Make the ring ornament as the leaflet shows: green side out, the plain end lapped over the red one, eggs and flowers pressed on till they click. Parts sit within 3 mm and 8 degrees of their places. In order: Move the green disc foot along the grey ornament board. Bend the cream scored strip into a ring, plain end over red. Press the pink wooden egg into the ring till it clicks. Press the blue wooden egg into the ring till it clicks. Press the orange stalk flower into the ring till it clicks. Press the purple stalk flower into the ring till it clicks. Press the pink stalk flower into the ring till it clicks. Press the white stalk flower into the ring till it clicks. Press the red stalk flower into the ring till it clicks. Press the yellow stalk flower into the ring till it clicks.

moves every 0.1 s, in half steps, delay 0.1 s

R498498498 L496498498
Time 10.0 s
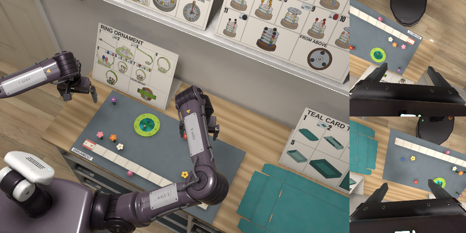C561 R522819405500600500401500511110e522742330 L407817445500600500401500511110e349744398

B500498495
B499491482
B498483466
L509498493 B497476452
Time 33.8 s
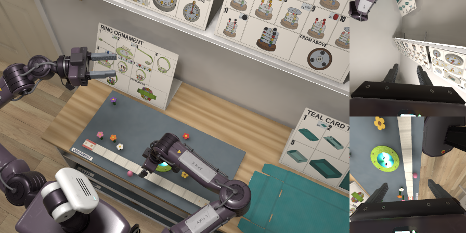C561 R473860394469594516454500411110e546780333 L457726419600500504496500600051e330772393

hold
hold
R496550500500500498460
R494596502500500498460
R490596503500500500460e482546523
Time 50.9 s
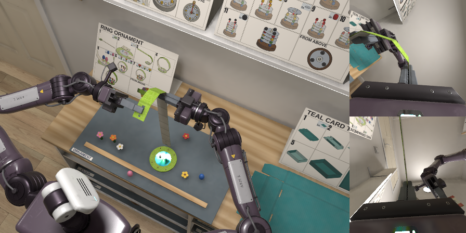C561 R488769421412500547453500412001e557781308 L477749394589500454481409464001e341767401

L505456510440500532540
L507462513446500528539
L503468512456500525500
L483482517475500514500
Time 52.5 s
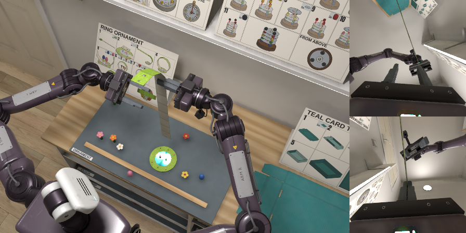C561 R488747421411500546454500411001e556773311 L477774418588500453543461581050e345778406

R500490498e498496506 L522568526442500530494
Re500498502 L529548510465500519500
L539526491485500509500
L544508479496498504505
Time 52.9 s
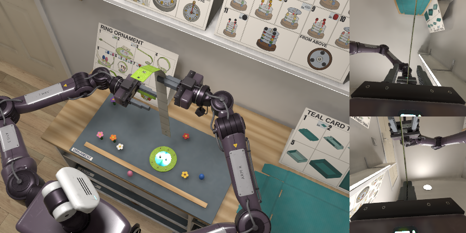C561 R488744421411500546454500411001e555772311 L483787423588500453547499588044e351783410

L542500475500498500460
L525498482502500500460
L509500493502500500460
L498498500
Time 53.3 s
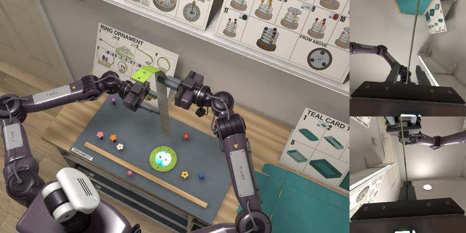C561 R488744421411500546454500411001e555772311 L491788419588500453547500588032e357783413

L496498498500500500468
hold
hold
hold
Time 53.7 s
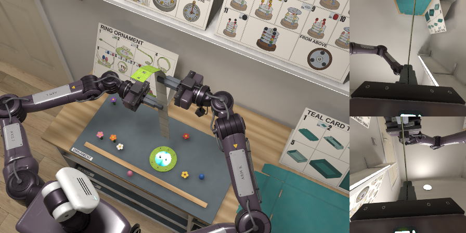C561 R488744421411500546454500411001e555772311 L490788419589500453547500589000e357783413

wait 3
R493500485513500493500
R488500475527500488500
R486500471533500484500
R484502469535500481500
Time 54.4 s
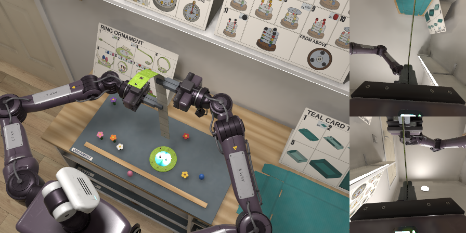C561 R487745419411500547454510412001e556772309 L490788419589501453547500589000e357783413

R484506469537500481500
R484508469540500479500
R482510469542500477500
R482512467544500477500e502492476
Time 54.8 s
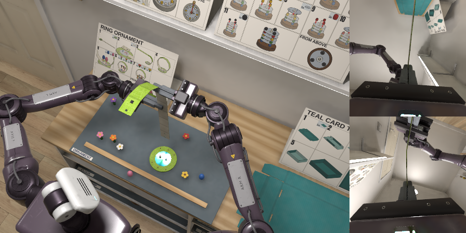C561 R484746412411500547458542420001e557772303 L491788419588501453547500588000e357783413

R482516467546500475500
R482518467548500473500 L498498498
R482522467548500473500
R484526469550500474500
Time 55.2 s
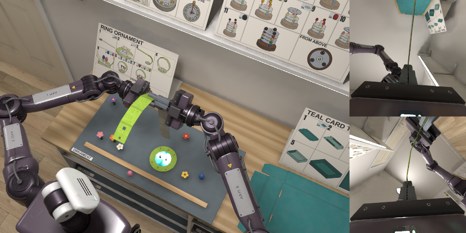C561 R480749406412500547469574440001e558771297 L490787419588500453547500588000e357783413

R486528471550500474500
R486528473550500474500
R488530475552500474500
R488532477552500472500
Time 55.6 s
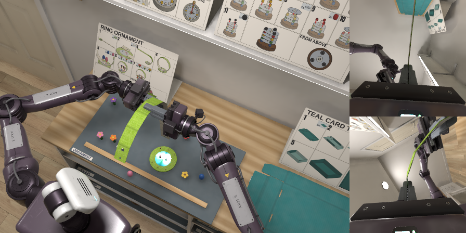C561 R476757399411500546489597478001e559774290 L491788419588501453547500588000e357783413

R489534481552500474500e499498488
R491536483550500474500e499498490
R493534487550502474500
R495534490548500475500
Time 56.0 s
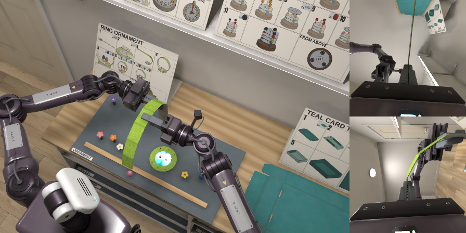C561 R475763395411500546507599513001e558774287 L490788419588501453547500588000e357783413

R497534492546500475500
R496534494546502477500
R496530496544500479500
R498528498542500479500
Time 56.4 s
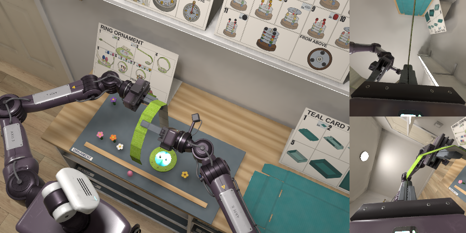C561 R474771394412500547524585546001e559775285 L491788419588501453547500588000e357783413

R498526500540502479500
R500524500537502481500
R500520500535500484500
R502518502529500486500
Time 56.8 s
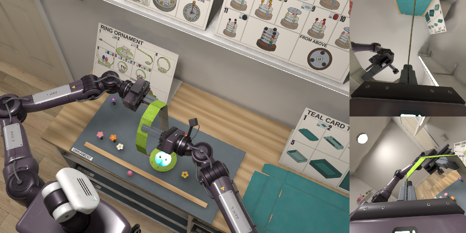C561 R474778394412500547538560571001e559777285 L490788419588501453547500588000e357783413

R500510502517500493500
hold
hold
hold
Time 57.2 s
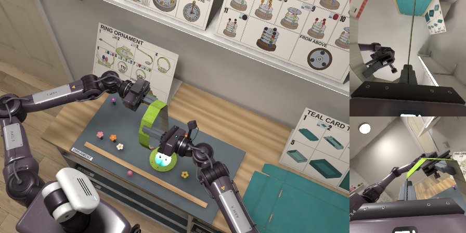C561 R474780395411500546540551576001e559777286 L490788419588501453547500588000e357783413

R498498496
R498496496500500502500
R498486496483500511500e500494500
R496472494464500521500e500492500
R494462494450500528500e500494500
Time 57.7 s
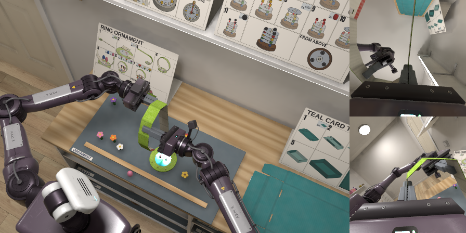C561 R474779395411500546539556573001e559777286 L491788419588501453547500588000e357783413

R496458496444500532500
R498452500439500534500
R502450504435500533540
R503452508435500533540
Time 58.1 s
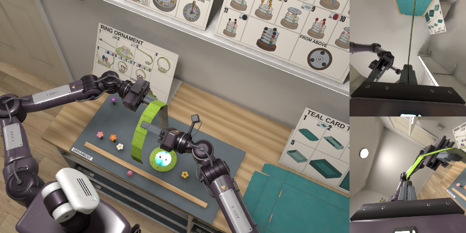C561 R474770394411500546522588542001e559775285 L490788419588501453547500588000e357783413

R505454510439500534540
R505460512446500530540e499486518
R509468511454500525538e499488514
R522480496475500514500
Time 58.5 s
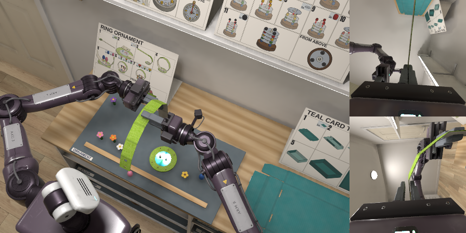C561 R475760397411500546499600497020e558773288 L491788419588501453547500588000e357783413

R535494481494500504515
R542502479502500498500
R537508485506498494500 L500496496
R528518500522490479500 L498482498
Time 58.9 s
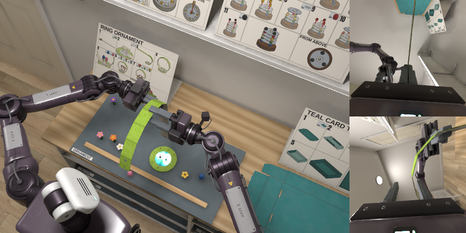C561 R482758395411500546493599487050e558775284 L490787419588500453547500588000e357783413

R519526511537482463500 L498464500
R513532519543478455500 L498450502
R510534523545478455500 L496444500
R510536523545478455500 L496440498
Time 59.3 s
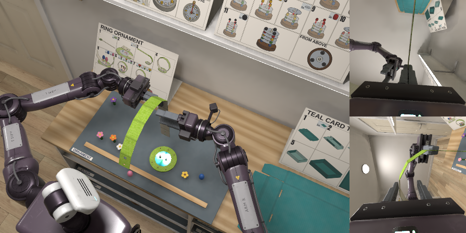C561 R488764397408512537517598511050e558772289 L491781420589500453547500589000e357781413

R512536523545478453500e485442543 L498434496
R514536525545478453500e479436539 L498434496
R514536525545478455500e475438536 L498434498
R514536527545480455500 L498438500
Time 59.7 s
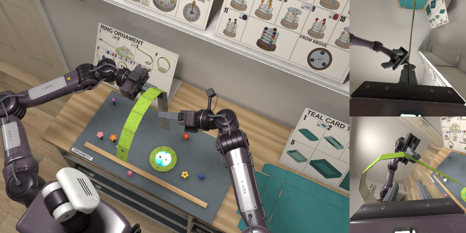C561 R491772403410532529543577547050e555760297 L491767419588500453547500588000e357777413

R516536527545480455500 L498442500
R516536527545478455500 L498450498e510480501
R516536529545478453494 L498458496e510482501
R512534529545480453500e470460524 L498474496e508492503
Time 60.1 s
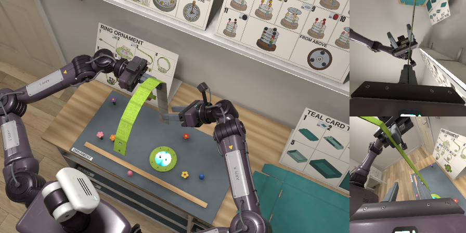C561 R496782410421554530552533579050e547745304 L491754420589500453547500589000e359772413

R506534527541480457500e482480523 Le506498502
R494534522524488474504e494500528
R480532521509496493500e502514532
R471532518e500516534
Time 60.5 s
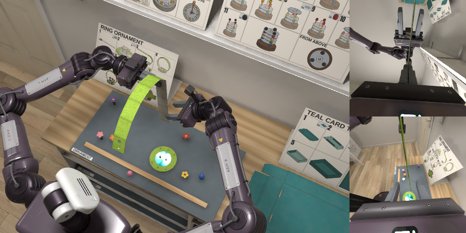C561 R496788416432564535547501588044e545743307 L490751420588500453547500588000e359772413

R469530514500500500460e498512532
R479516507500500500460
R492504499500500500460
hold
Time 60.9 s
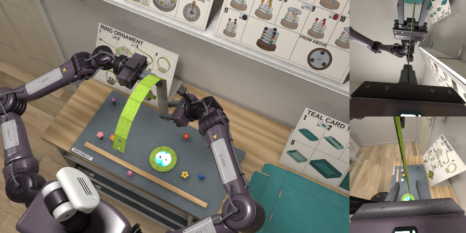C561 R491795419432564535546500589044e545745312 L491752420588500453547500588000e359772413

hold
R500498498500500500472
hold
hold
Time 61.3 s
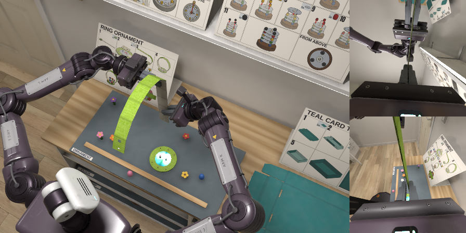C561 R491795419432564535546500589001e545745312 L491752420588500453547500588000e359772413

hold
hold
L493498485513500493500
L488500477525500486500
